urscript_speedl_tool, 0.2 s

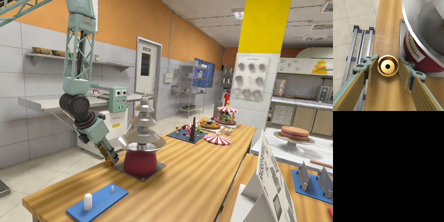R -246 429 844, 30 84 44, 83 0 -56, 52. Camera 1344, 2 20 98, 100 -9 0

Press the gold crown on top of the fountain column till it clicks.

speedl(in_tool([0.021, -0.013, -0.065, 0.00, 0.00, 0.00]), a=5)
rq_move(196)
